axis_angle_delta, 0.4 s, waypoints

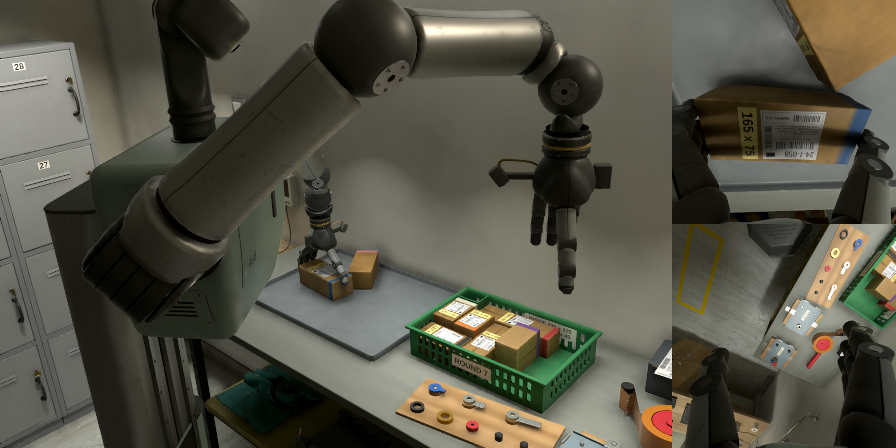R 560 0 477, 0 0 -100, 0 100 0, 126, tips 0 -75 145, 23 74 147, 0 74 147, -23 74 147. L 44 764 58, 1 -1 -100, 75 -66 1, 126, tips 0 90 136, 23 -91 136, 0 -90 135, -23 -90 136. Base. Camera 430 -842 869, -19 91 -37, 98 18 -7

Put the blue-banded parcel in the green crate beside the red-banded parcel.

right position: 0.0 -0.1 0.0; rotation: 0.81 -0.58 -0.01 0.1
left position: 0.0 0.0 2.9; rotation: 0.80 0.41 0.45 0.2; thumb: 0.0 -0.8 0.4; index: 0.0 0.3 0.2; middle: 0.0 0.4 0.2; ring: 0.0 0.5 0.3
base: 0.0 0.0 0.0
